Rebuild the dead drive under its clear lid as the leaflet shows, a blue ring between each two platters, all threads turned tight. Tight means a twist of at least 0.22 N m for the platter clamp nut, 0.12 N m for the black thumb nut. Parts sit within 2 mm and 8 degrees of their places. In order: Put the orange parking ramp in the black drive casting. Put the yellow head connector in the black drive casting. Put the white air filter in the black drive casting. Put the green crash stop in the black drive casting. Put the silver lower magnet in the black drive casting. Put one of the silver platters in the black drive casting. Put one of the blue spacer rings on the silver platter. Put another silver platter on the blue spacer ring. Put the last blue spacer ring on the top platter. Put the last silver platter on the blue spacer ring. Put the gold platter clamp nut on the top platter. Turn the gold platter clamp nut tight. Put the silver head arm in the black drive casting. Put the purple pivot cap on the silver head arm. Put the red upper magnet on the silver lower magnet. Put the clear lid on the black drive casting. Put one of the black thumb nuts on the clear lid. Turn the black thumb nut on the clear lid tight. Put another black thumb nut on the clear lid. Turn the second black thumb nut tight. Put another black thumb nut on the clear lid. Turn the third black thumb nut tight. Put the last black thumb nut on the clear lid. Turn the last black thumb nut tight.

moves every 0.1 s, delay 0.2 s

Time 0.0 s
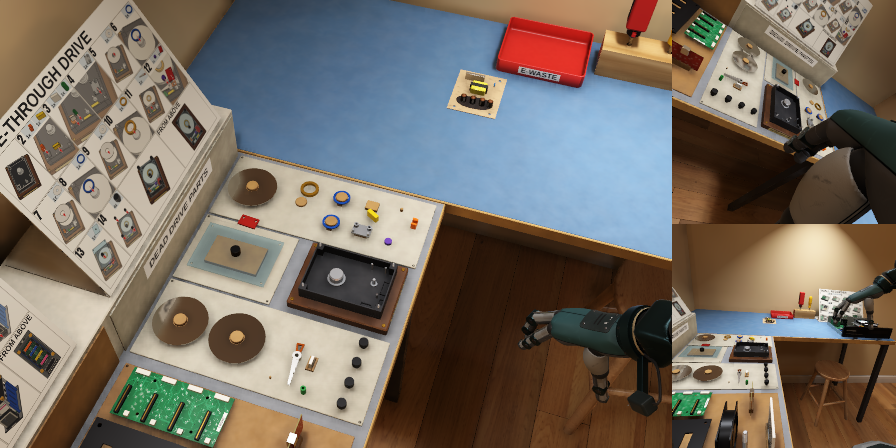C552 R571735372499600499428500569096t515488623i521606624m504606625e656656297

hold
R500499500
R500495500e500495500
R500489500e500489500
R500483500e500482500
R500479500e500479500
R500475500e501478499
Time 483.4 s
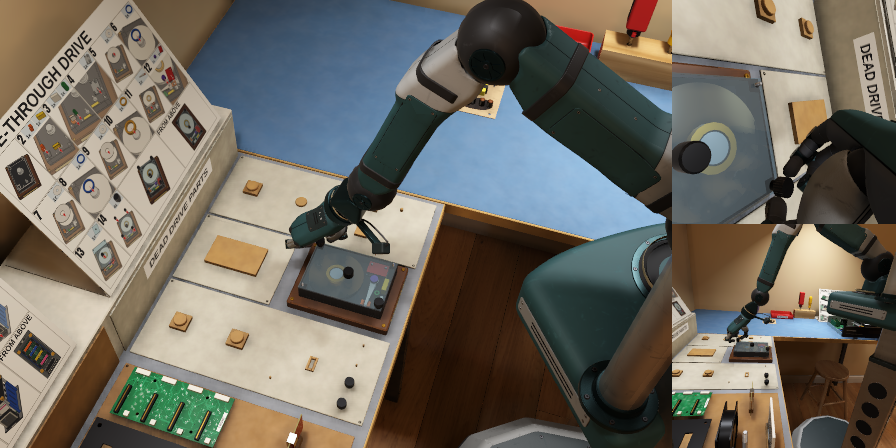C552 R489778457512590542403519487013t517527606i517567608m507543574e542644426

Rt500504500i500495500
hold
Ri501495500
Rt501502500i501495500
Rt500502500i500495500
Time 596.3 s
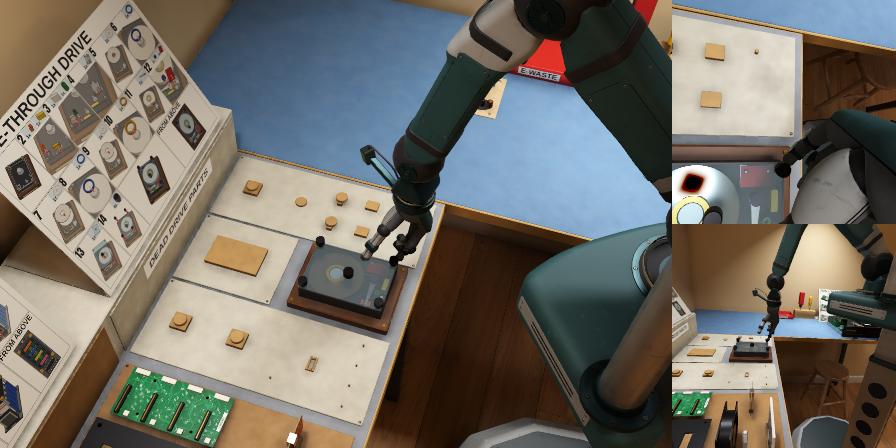C552 R516767443443580481576560525049t515504624i515591626m507544574e555627423

R501500502500538500500
R505500499500512500500
R504499498500480501500i501491500
R502500499500455501500i501494500
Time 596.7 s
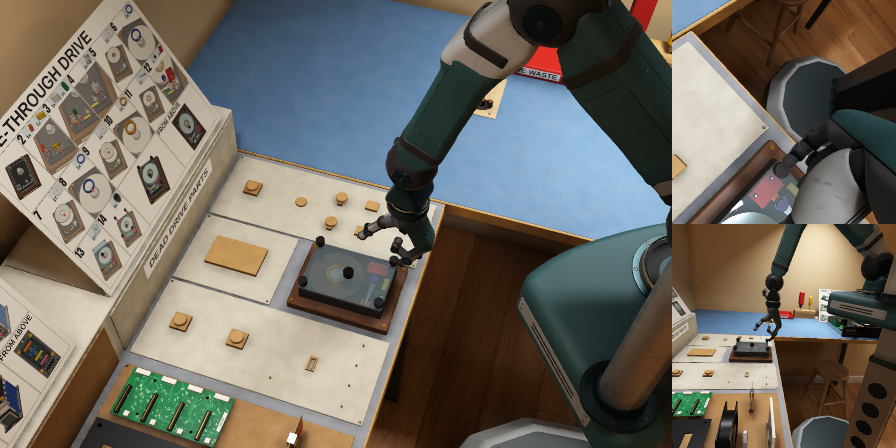C552 R517768445443580518576560475047t515504624i514588625m507544574e554627422

R500500499500443500500i501497500
R500500499500441500500i501499501
R500500499500440500500i501500501
R501500499500440501500i501501500
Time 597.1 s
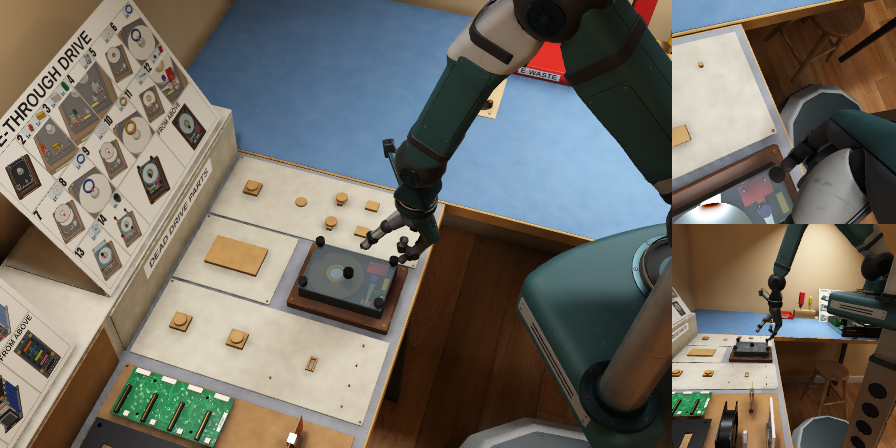C552 R518768443443580482576560524045t515504624i515584625m507544574e556627425

R501500499500440501500i501501500
R501500498500441500500i500502500
R502500499500441500500i500503500
R502500500500440500500i500503500
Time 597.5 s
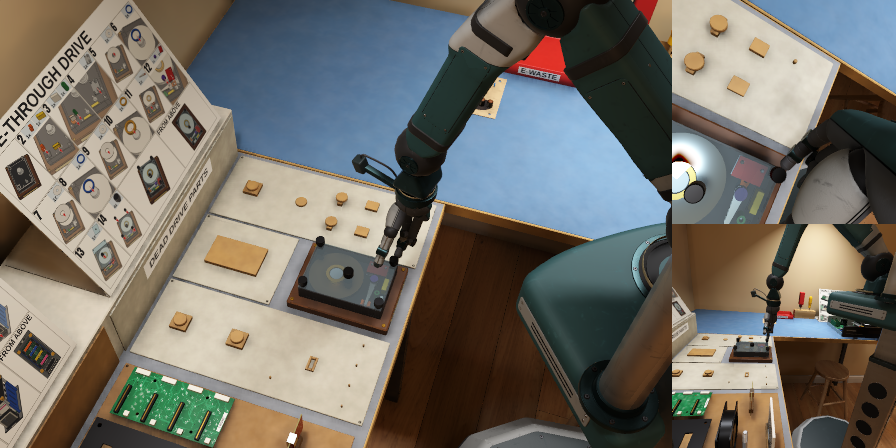C552 R519768441475580445533560573046t515504624i516586626m507544574e556628427

R502500500500440500500i500503499
R501500500500440500500
R501500501500441500500
R502500501500441500500
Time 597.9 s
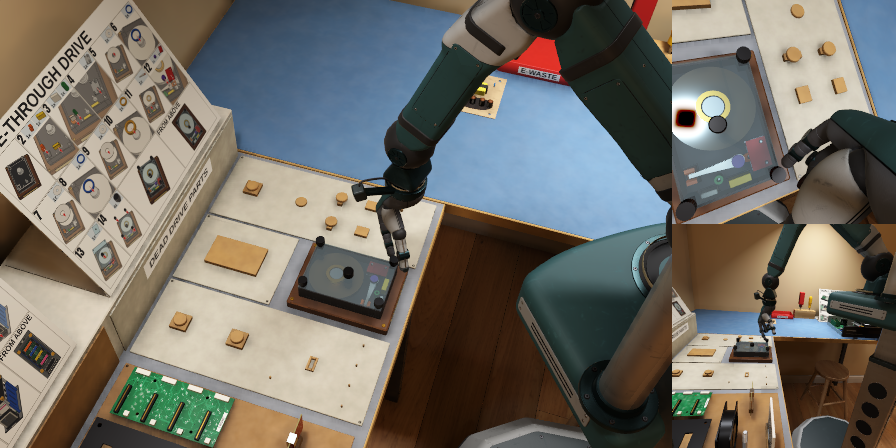C552 R522768441525580445467560573048t515504624i516589625m507544574e555630428

R502500501500441500500
R501500501500440500500
R500500502500441500500
R500500502500441500500
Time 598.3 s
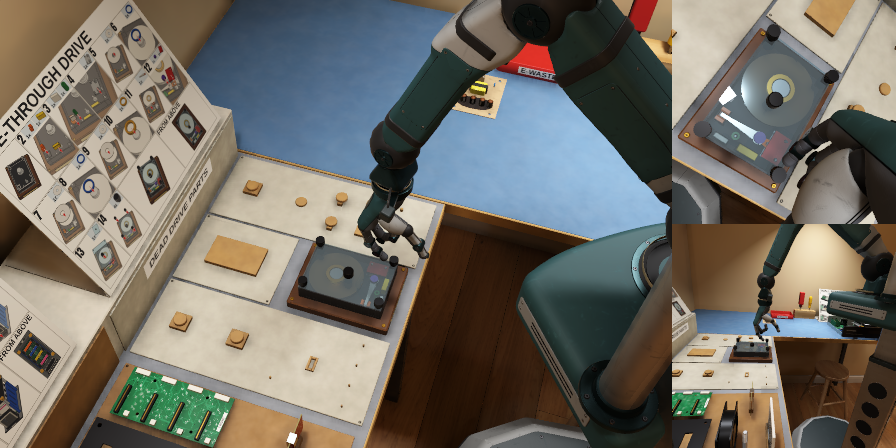C552 R524768443558580482424560524048t515504624i516590625m507544574e552631426

R500500502500441500500
R500499501500440500500
R499499501500440500500
R499500501500441500500
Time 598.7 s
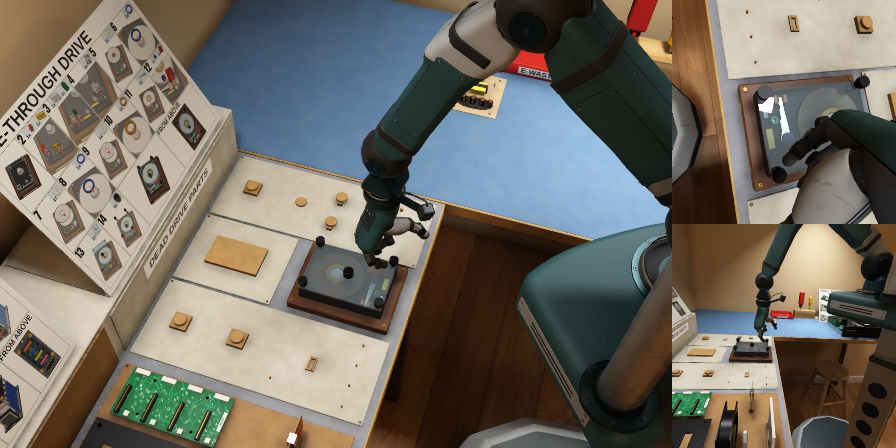C552 R523768446551580531432560459048t515504624i516590625m507544574e551631423

R499500501500441500500
R499500501500440500500
R499500500500440500500
R499500500500440500500
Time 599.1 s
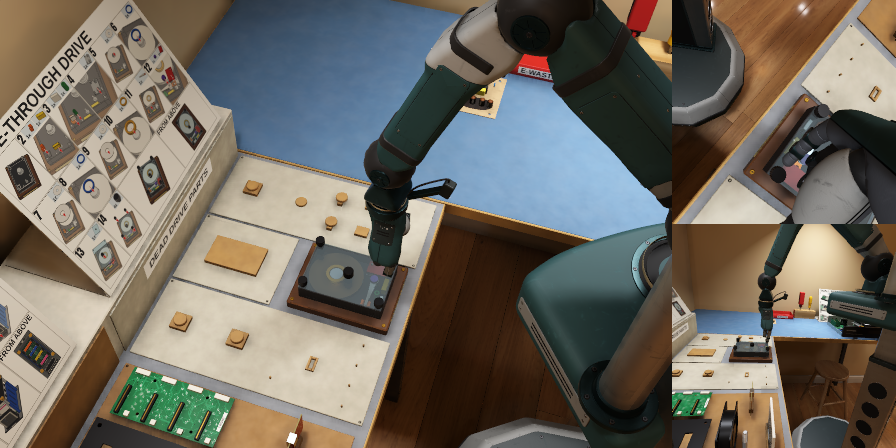C552 R521768447511580559485560422048t515504624i515590625m507544574e551629421

R498500499500441500500
R499500499500445500500
R499500499500464500500
R500500500500485500500
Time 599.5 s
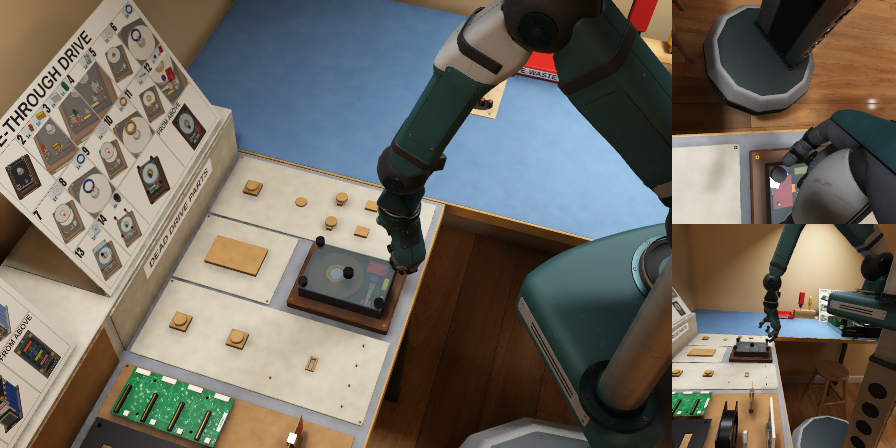C552 R519768446463580548549560437048t515504624i515590625m507544574e553627421

hold
hold
R496499503
R493499506500505500500
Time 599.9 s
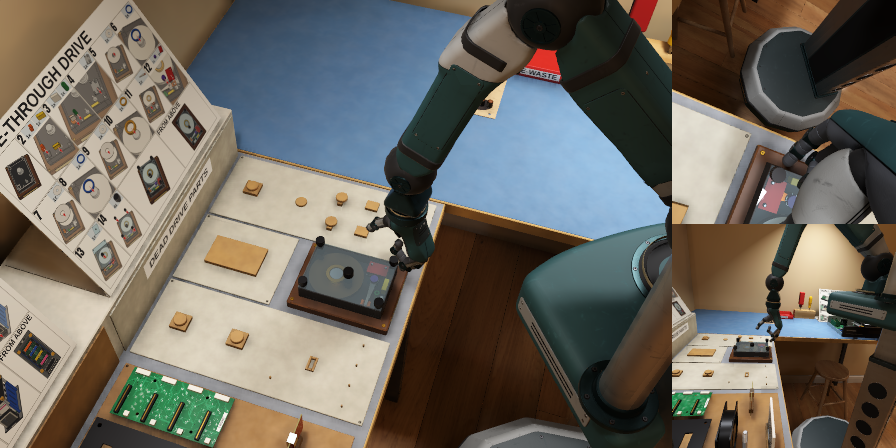C552 R518768446453580538562560449048t515504624i516590625m507544574e553627421

R497500506500524500500
R502500505500545500500
R504501504500557500500i500497501
R504501503500560500500i499496501
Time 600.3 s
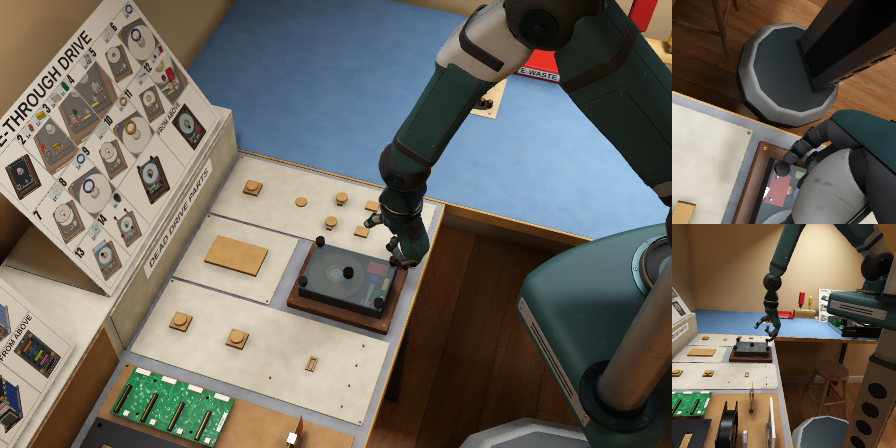C552 R518767448463580547550560437050t515504624i516593625m507544574e552628421

R505501501500560500500
R506500500500560500500i499495501
R505500500501561501500i499494501
R505500499501561501500
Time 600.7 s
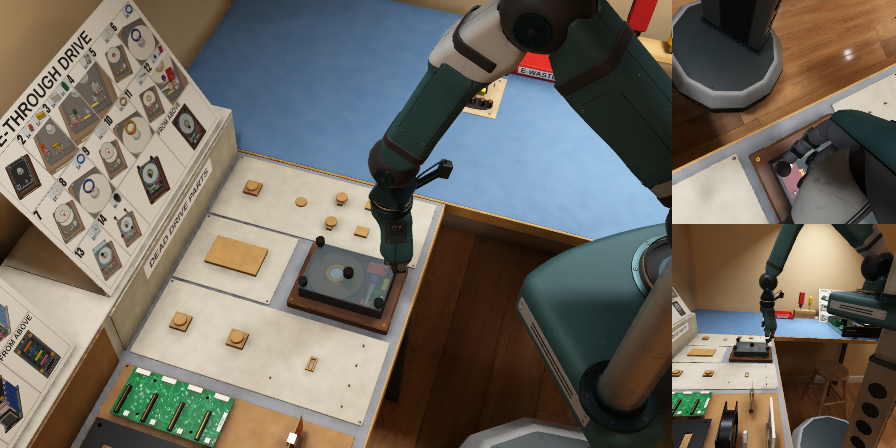C552 R522768449510580559487560421050t515504624i516593625m507544574e551630423

R504500497500561500500i499493501
R504501496500560500500i499492501
R503501496500560500500i499492500
R503500495500561500500i499492500
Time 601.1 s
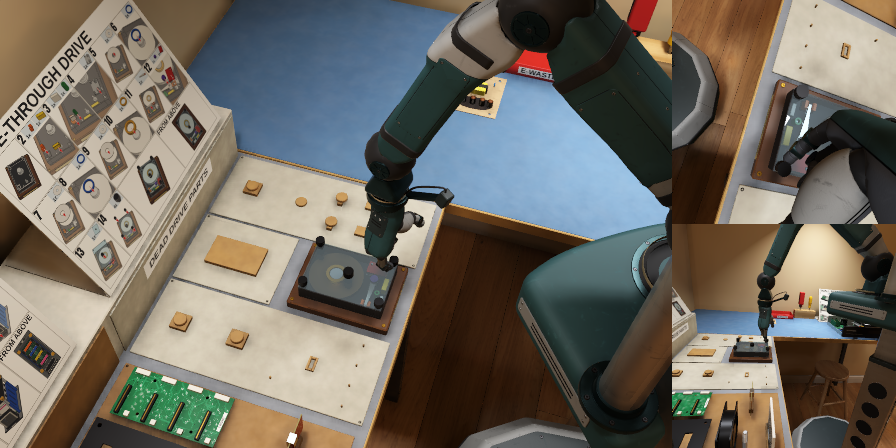C552 R525767446551580532433560457050t515504624i515593626m507544574e552630425

R502500494500560500500i499492500
R501500494500561500500i499492500
R500500494500561500500i500491500
R499500495500561500500
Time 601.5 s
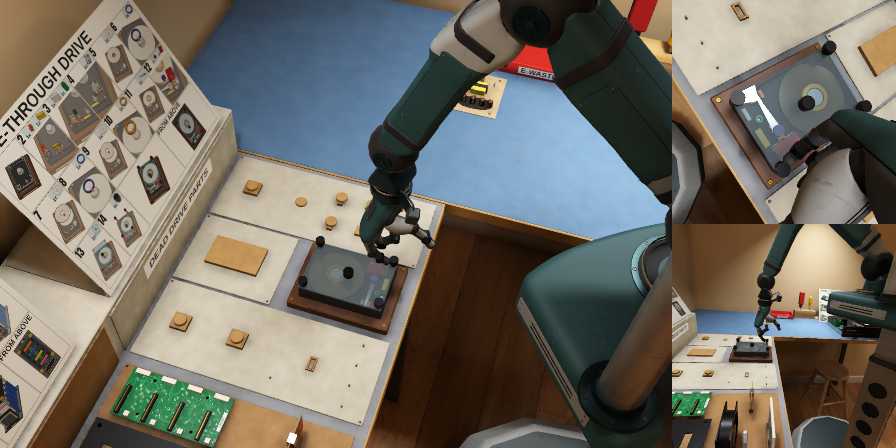C552 R525768442558580484423560522049t515504624i515592625m507544574e553630426

R498500495500560500500
R497500495500560500500i500491501
R497500496500560500500
R497500498499560499500
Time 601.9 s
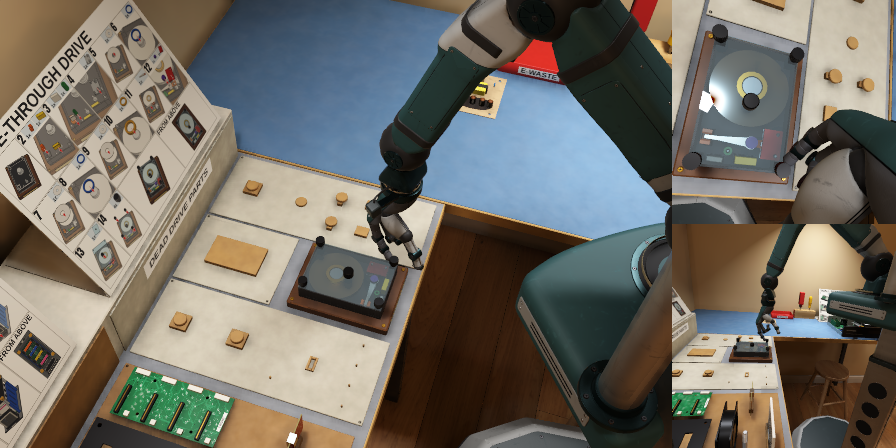C552 R522768440525580446466560572049t515504624i515591625m507544574e555629427

R496500499499560499500
R496500499499560499500i499490501
R497500500500561500500
R497501501500561500500i499490500
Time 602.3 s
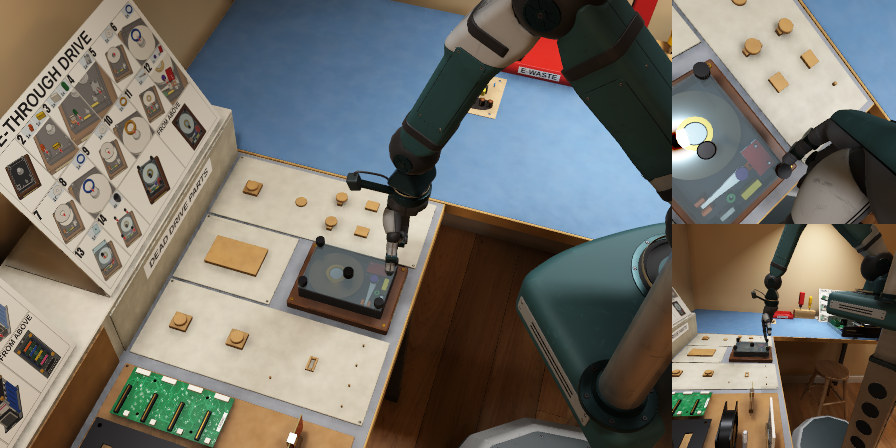C552 R518768440476580445531560574049t515504624i516591625m507544574e555628426

R498501502499560499500
R497501503499560499500
R497500503500561500500i499490500
R498500503500557500500
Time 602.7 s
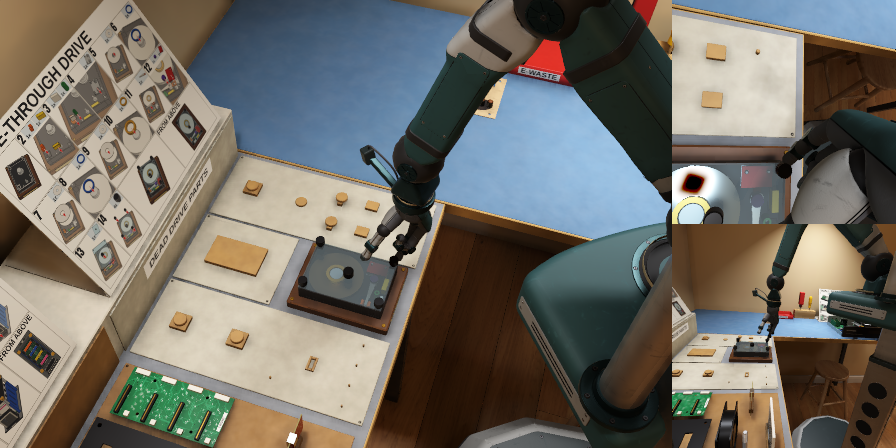C552 R516768443443580481576560526049t515504624i516591625m507544574e555627424

R502500501500537500500
R505500499500512500500i499490501
R504500498500480500500
R502500498500456501500
